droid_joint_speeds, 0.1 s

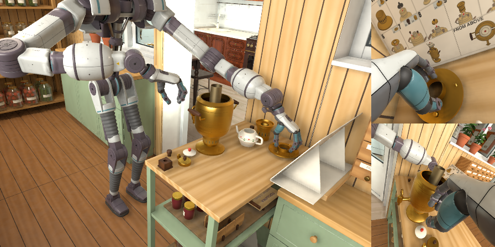R joints 59 63 -61 124 70 -39 10, 562 -120 271, 4 28 -96, 66 71 24, 25, tips 22 35 154, 33 81 155, 9 81 155. L joints 65 22 -48 43 35 -44 28, 949 292 32, 1 -6 -100, -99 -16 0, 53, tips 21 -21 153, 34 -94 154, 8 -94 154. Torso joints 540. Base. Camera 1365 -955 708, -59 68 -43, 74 67 5

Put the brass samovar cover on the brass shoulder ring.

[-0.01, 0.01, 0.00, 0.01, 0.00, 0.01, 0.00, 0.79, 0.000, 0.000, 0.000, 0.000, 0.000, 0.000, 0.000, 0.000, 0.000, -0.02, 0.17, -0.05, 0.44, -0.02, -0.26, 0.20, 0.68, 0.000, 0.000, 0.000, 0.000, 0.000, 0.000, 0.000, 0.000, 0.000, 0.001, 0.000, 0.000, 0.00]
